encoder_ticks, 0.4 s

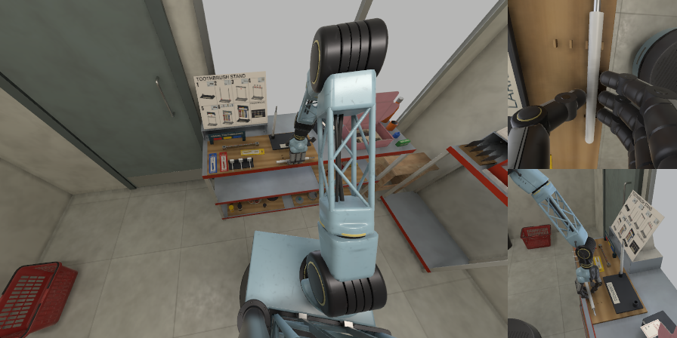R joints -15 41 -12 109 16 31 156, 681 67 40, 0 0 -100, -96 -29 0, 16, tips 0 -21 176, 30 19 178, 0 19 178, -30 19 178. Torso joints 543. Base. Camera 12 213 843, 57 8 -82, 14 -99 0
1872,2518,1911,3292,2228,2403,3822,16,0,-21,176,30,19,178,0,19,178,-30,19,178,543,0,0,2048

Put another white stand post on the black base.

1873,2523,1913,3292,2231,2396,3820,16,0,-21,175,30,19,178,0,18,178,-30,19,178,543,0,0,2048
